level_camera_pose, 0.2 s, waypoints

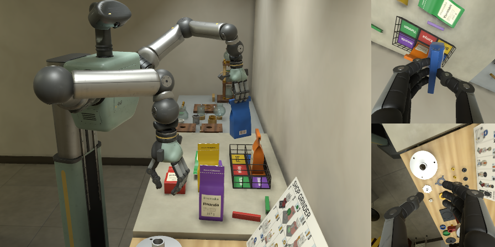R -59 548 1035, 0 100 0, 95 0 -32, 38, tips 0 -29 145, 23 27 146, 0 27 147, -23 27 146. L 243 476 1749, 10 99 -1, -31 4 95, 8, tips 0 13 143, 23 -12 146, 0 -13 147, -23 -13 146. Base. Camera 821, 0 32 95, 100 1 0
R485637509500600500595500468038t500500500i500500500m500500500r500500500 L561619687510599499469504595008t500500500i500500500m500500500r500500500 B500500500

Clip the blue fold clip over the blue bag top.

Rm500499500r500501500 L567623696511599499433508574000t500470482i500519491m500520490r500519491
